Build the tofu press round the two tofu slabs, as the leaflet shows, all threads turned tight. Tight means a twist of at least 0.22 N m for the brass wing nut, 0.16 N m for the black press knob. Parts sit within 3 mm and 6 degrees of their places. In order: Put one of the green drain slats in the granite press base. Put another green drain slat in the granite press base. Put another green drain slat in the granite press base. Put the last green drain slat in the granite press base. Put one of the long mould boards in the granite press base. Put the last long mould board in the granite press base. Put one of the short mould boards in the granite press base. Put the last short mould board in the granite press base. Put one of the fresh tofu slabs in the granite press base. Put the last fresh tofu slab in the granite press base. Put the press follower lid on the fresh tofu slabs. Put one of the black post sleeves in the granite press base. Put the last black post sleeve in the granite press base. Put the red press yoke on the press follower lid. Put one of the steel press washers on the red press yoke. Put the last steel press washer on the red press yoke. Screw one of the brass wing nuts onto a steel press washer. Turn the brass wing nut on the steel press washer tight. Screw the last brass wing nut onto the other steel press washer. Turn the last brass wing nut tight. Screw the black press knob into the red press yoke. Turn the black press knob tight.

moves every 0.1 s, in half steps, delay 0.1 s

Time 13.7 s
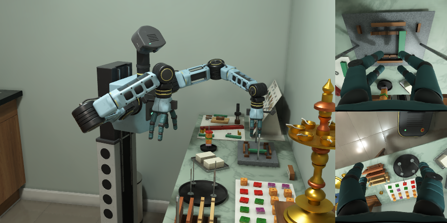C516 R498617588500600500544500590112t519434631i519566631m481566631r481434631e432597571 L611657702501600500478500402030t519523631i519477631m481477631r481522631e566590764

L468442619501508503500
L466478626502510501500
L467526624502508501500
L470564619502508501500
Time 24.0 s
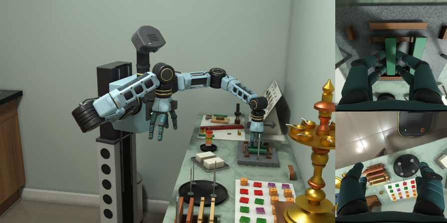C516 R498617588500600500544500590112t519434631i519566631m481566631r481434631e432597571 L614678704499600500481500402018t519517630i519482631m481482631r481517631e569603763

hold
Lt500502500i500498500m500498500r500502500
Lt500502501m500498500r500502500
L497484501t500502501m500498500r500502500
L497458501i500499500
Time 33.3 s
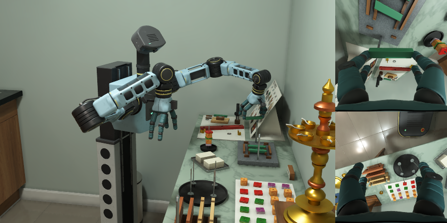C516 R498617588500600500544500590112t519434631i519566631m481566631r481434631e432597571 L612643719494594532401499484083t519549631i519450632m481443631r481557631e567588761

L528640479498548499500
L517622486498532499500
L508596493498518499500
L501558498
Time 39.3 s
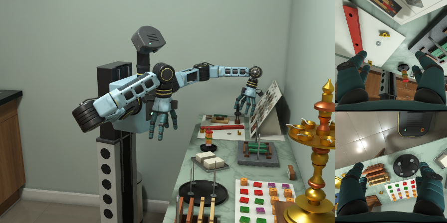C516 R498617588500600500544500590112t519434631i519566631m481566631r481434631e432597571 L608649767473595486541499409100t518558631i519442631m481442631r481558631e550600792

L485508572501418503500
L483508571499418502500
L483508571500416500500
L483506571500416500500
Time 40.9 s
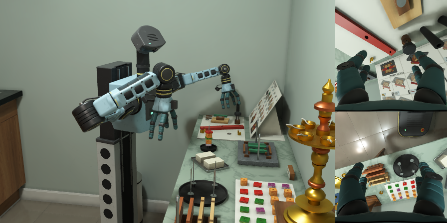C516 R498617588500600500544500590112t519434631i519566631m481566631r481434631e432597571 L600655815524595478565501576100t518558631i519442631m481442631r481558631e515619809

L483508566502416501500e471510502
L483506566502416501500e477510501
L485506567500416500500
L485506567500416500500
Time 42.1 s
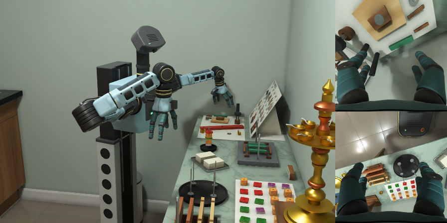C516 R498617588500600500544500590112t519434631i519566631m481566631r481434631e432597571 L593663851522595522428501569100t518558631i519442631m481442631r481558631e511620809

L490550559503428499500
L490542547503440499500
L491528532500460500500
L496514516500478500500
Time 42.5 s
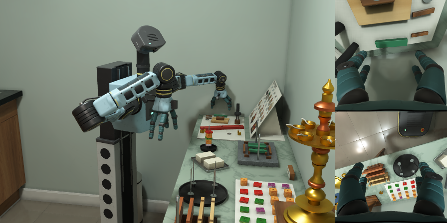C516 R498617588500600500544500590112t519434631i519566631m481566631r481434631e432597571 L591671861511595530406500534100t518558631i519442631m481442631r481558631e517618808

hold
hold
hold
hold
hold
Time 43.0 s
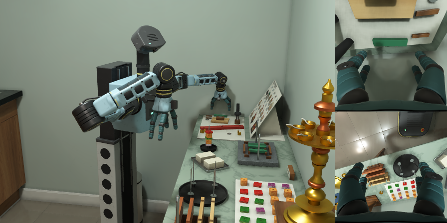C516 R498617588500600500544500590112t519434631i519566631m481566631r481434631e432597571 L591673863509595530404500528100t518558631i519442631m481442631r481558631e520617808

L497498498
L497496498
hold
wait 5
L499520497502498501500t500498501i500504501m500504501r500496501
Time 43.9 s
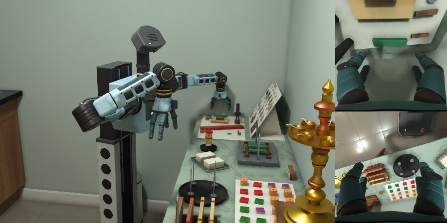C516 R498617588500600500544500590112t519434631i519566631m481566631r481434631e432597571 L591672862509595530404500528100t518558631i519442631m481442631r481558631e520618808

L502542497t500492501i500513502m500513502r500488502
L502556497t500497500i500505501m500505501r500495501e507508495
L501554498501498498500t500492501i500513501m500513501r500487501e511514497
L500536500t500504499i500494498m500493498r500506498
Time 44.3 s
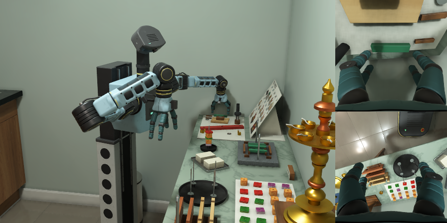C516 R498617588500600500544500590112t519434631i519566631m481566631r481434631e432597571 L591679862508595531404499527088t518553632i519449633m481450633r481551633e521618807

hold
Li500491498
Li500495499
Li500498500m500498500r500502500
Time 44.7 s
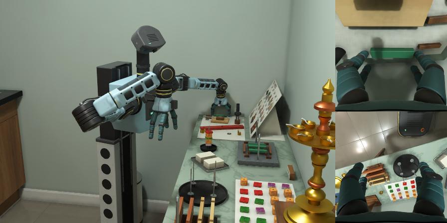C516 R498617588500600500544500590112t519434631i519566631m481566631r481434631e432597571 L592683862509594532404500527097t518557631i519444631m481444631r481555631e521619807

hold
Lt500493500i500512501
Li500514502
Li500513501
Lt500497500i500513500
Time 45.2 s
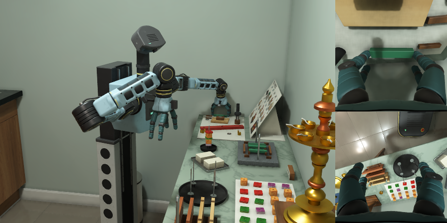C516 R498617588500600500544500590112t519434631i519566631m481566631r481434631e432597571 L592683862509595531404500527086t518552631i519450632m481443631r481557631e521619807

Lt500495500i500516500
Lt500492500
Lt501489501i500514501
Lt501486501
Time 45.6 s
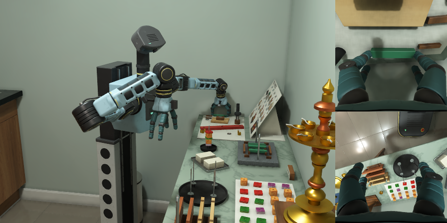C516 R498617588500600500544500590112t519434631i519566631m481566631r481434631e432597571 L592683862509595531404500527084t518553630i519453632m481443631r481557631e521619807

Lt500483502
hold
hold
L497470496500502500500
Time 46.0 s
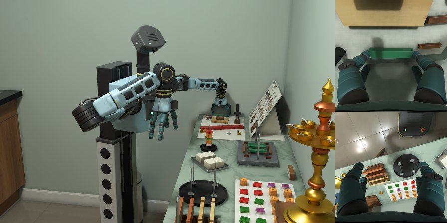C516 R498617588500600500544500590112t519434631i519566631m481566631r481434631e432597571 L592683862509595531404500527083t519549631i519449632m481443631r481557631e521619807

L498440492500504500500
L501408473500514500500
L503390449500526500500e466500508
L505386421500540500500
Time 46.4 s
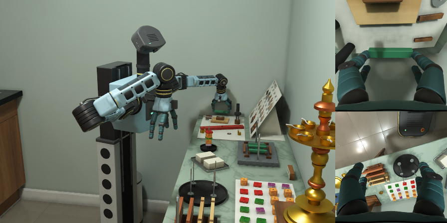C516 R498617588500600500544500590112t519434631i519566631m481566631r481434631e432597571 L592673860510595531405500531083t519548632i519449632m481443631r481557631e519618808

L508394399500552500500
L510418380500564500500
L512440364500572500500e469508503
L512460356499576502500e475514500
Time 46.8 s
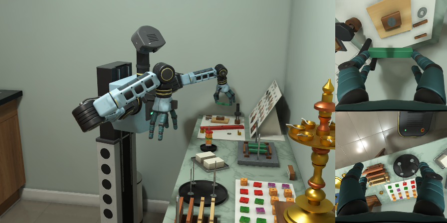C516 R498617588500600500544500590112t519434631i519566631m481566631r481434631e432597571 L594656842520594527419500559083t519548632i519449632m481443631r481557631e512619809

L512470351499578502500
L512476351499578502500
L513478349497580501500
L513478349497580501500e514498499
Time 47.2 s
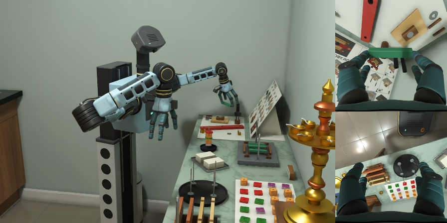C516 R498617588500600500544500590112t519434631i519566631m481566631r481434631e432597571 L597651817529594516453499588083t519548632i519449632m481443631r481557631e508620809

L516478349497580501500e529496498
L515476350497580501500e536494497
L515478350497580501500e546486496
L515476350497580501500e554478494
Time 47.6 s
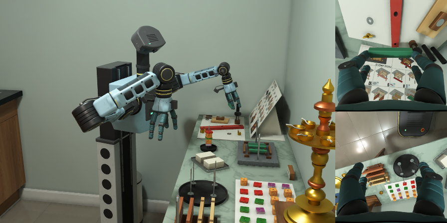C516 R498617588500600500544500590112t519434631i519566631m481566631r481434631e432597571 L601647791532595501498499600083t519548632i519449632m481443631r481557631e512619809

L515476350497580501500e563474490
L515476350497580501500
L516476349498580499500
L516478349498580499500
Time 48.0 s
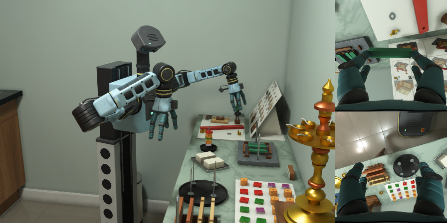C516 R498617588500600500544500590112t519434631i519566631m481566631r481434631e432597571 L604643766529595486543500590083t519548632i519449632m481443631r481557631e522615808

L514478348497580501500
L515478350497578501500
L515478350497578501500
L516484349498580499500
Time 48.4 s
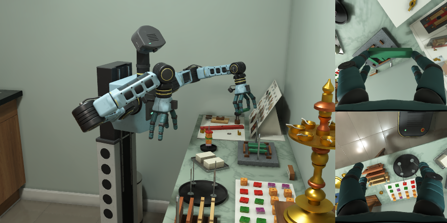C516 R498617588500600500544500590112t519434631i519566631m481566631r481434631e432597571 L607640740519595475579500561083t519548632i519449632m481443631r481557631e537606802

L516496349497580498500
L515524355497574498500
L513556365497568498500e578474406
L512584381498562499500
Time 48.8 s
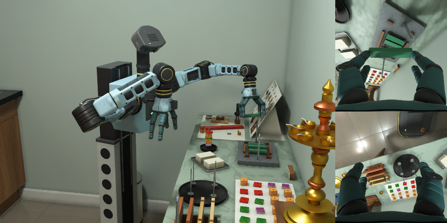C516 R498617588500600500544500590112t519434631i519566631m481566631r481434631e432597571 L610641715506595469598501520083t519548632i519449632m481443631r481557631e553597789

L511602394498556499500
L508616415498544499500
L506624437498534499500
L501612462498520499500
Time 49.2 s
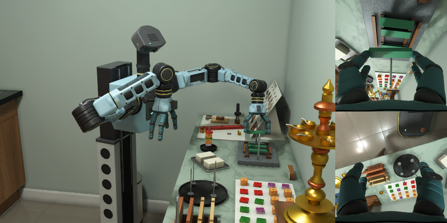C516 R498617588500600500544500590112t519434631i519566631m481566631r481434631e432597571 L613658697495595468599501489083t519548632i519449632m481443631r481557631e564597774

L499590481
L498556495499504497500
hold
hold
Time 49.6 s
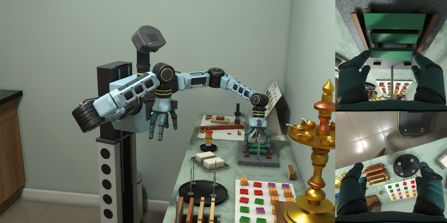C516 R498617588500600500544500590112t519434631i519566631m481566631r481434631e432597571 L613673693493595468598501482083t519548632i519449632m481443631r481557631e567603767

L497500501498500499500
hold
hold
hold
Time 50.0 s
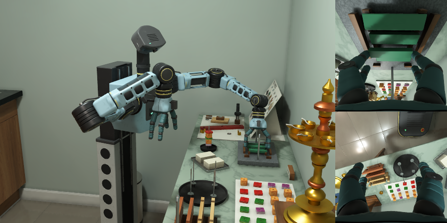C516 R498617588500600500544500590112t519434631i519566631m481566631r481434631e432597571 L613673693494594468598500482083t519548632i519449632m481443631r481557631e567604768

hold
hold
hold
hold
L501500503
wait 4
L501500503
L503500502498500499500
L505500503
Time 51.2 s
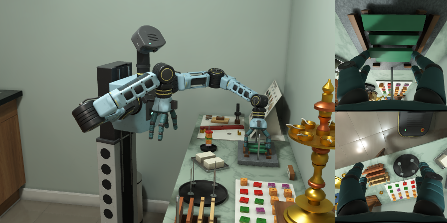C516 R498617588500600500544500590112t519434631i519566631m481566631r481434631e432597571 L613673694494594468598500482083t519548632i519449632m481443631r481557631e567604768

L505502503496500500500
L505502503
L502504501
L499506502
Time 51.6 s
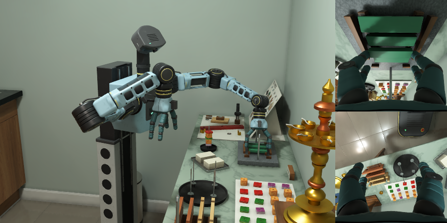C516 R498617588500600500544500590112t519434631i519566631m481566631r481434631e432597571 L614674694494594466598500482083t519548632i519449632m481443631r481557631e567604768

L497508501
hold
hold
hold
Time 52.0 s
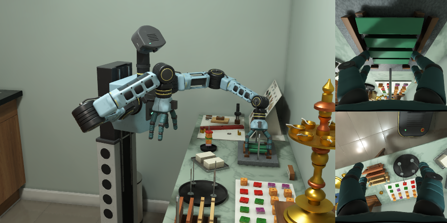C516 R498617588500600500544500590112t519434631i519566631m481566631r481434631e432597571 L614675694494594466598500482083t519548632i519449632m481443631r481557631e567605767

hold
Lt500507500i500494500
Lt500511500i500493500
Lt500514499i500493499
Lt500513498i500494499
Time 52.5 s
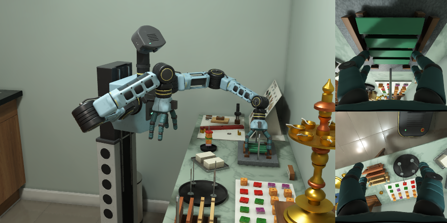C516 R498617588500600500544500590112t519434631i519566631m481566631r481434631e432597571 L614675694494594466598500482089t519552633i519446632m481443631r481557631e567605767

Lt500513496i500491498
Lt500512495i500488497
Lt500512494i500485496
Lt500511493i500483495
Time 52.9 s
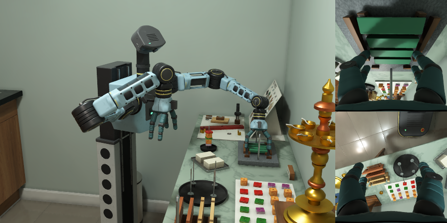C516 R498617588500600500544500590112t519434631i519566631m481566631r481434631e432597571 L614675694493594466598500482089t519553632i519448633m481443631r481557631e567605767

Lt500502497
Lt500493503i500485495
Lt500491505i500487495
Lt500493504i500488495
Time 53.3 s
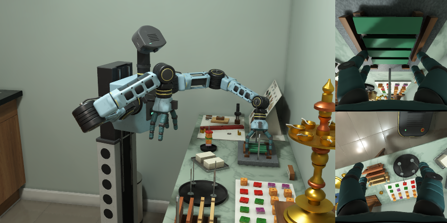C516 R498617588500600500544500590112t519434631i519566631m481566631r481434631e432597571 L615675694494594466598500481099t519559629i519443632m481443631r481557631e567605767

Li500489496
Lt500499500i500504501
L500490500t500504499i500509503m500499500r500501500
L499470502
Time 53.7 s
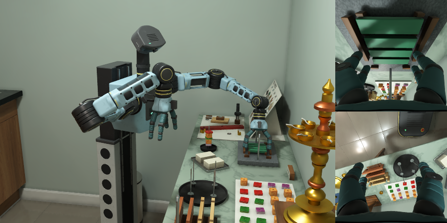C516 R498617588500600500544500590112t519434631i519566631m481566631r481434631e432597571 L614675694494594466598500482102t519554631i519435629m481443631r481557631e567605767

L499462502
hold
hold
hold
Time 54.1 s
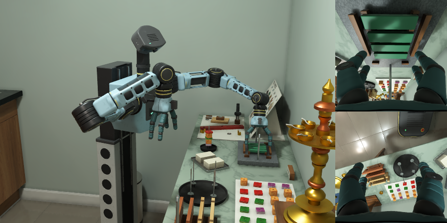C516 R498617588500600500544500590112t519434631i519566631m481566631r481434631e432597571 L614670694494594466598500482100t519557631i519442631m481442631r481558631e567603768

hold
hold
L495474497501498498500t500493500i500507500m500506500r500494500
L491448491503494499500t500487500i500513500m500512500r500488500e500474496
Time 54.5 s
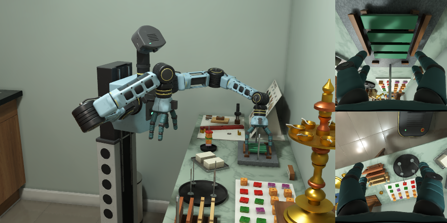C516 R498617588500600500544500590112t519434631i519566631m481566631r481434631e432597571 L614670694494594466598500482099t519557631i519442631m481442631r481558631e567603768

L483422470508486498500t500487500i500513500m500512500r500488500e503456483
L469410448514476499500t500487500i500512500m500512500r500488500
L459406426522466498500t500487500i500512500m500512500r500488500
L452408414525458500500t500487500i500512500m500512500r500488500
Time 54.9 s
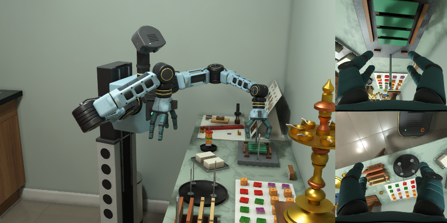C516 R498617588500600500544500590112t519434631i519566631m481566631r481434631e432597571 L611657688498596471600500491068t519541631i519456631m481455631r481544631e567597766

L449410407527456501500t500488500i500512500m500512500r500488500
L448414404527454501500t500488500i500512500m500512500r500488500
L448420404528454504500t500488500i500512500m500512500r500488500
L449430407525456505500t500490500i500512500m500512500r500488500
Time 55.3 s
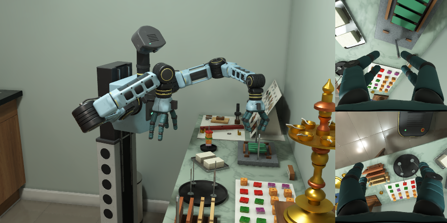C516 R498617588500600500544500590112t519434631i519566631m481566631r481434631e432597571 L603642672503599486598500517039t519525631i519470631m481469631r481530631e569587751

L457446421521462507500t500496500i500511500m500512500r500489500
L465462439515470506500t500497500i500505500m500505500r500494500
L478478465510482503500t500500501m500502500r500498500
L489488487t500493498i500509497m500509497r500490497
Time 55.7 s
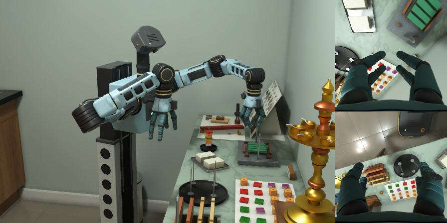C516 R498617588500600500544500590112t519434631i519566631m481566631r481434631e432597571 L597633659500600499592500539021t519518631i519481631m481480631r481519631e566581732

Lt500499500i500501500m500502500r500498500
Lt500493498i500511497m500511497r500489497
Lt500502501i500498501m500498501r500502501
L499500502m500498501r500503501
